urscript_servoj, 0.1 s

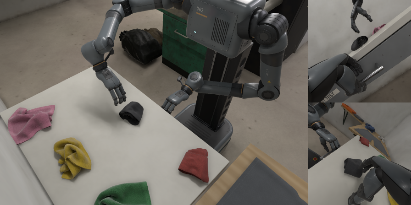R joints 48 64 -49 100 105 -65 -51, 556 -177 215, -1 0 -100, 7 100 0, 83, tips 17 -3 124, 28 97 125, 6 96 125, -17 97 121. L joints -7 24 -69 102 -68 -64 93, 368 -17 60, 48 -2 -88, -88 2 -48, 29, tips 17 -24 123, 26 -70 125, 6 -69 124, -15 -70 121. Torso joints 637. Base. Camera 941 459 953, -47 -47 -74, -71 71 0
servoj([0.8405, 1.1209, -0.8625, 1.7457, 1.8345, -1.1269, -0.8868]) # right
rq_move(34) # right
set_thumb([0.017, -0.003, 0.124]) # right
set_index([0.028, 0.097, 0.125]) # right
set_middle([0.006, 0.096, 0.125]) # right
set_ring([-0.017, 0.097, 0.121]) # right
servoj([-0.1293, 0.4125, -1.2128, 1.7757, -1.1813, -1.1155, 1.6294]) # left
rq_move(177) # left
set_thumb([0.017, -0.024, 0.123]) # left
set_index([0.026, -0.070, 0.125]) # left
set_middle([0.006, -0.069, 0.124]) # left
set_ring([-0.015, -0.070, 0.121]) # left
set_torso([0.637])
set_base([0.000, 0.000, 0.0000])

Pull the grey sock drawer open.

servoj([-0.1209, 0.4028, -1.2116, 1.7333, -1.1899, -1.1028, 1.6610]) # left
rq_move(176) # left
set_index([0.026, -0.071, 0.125]) # left
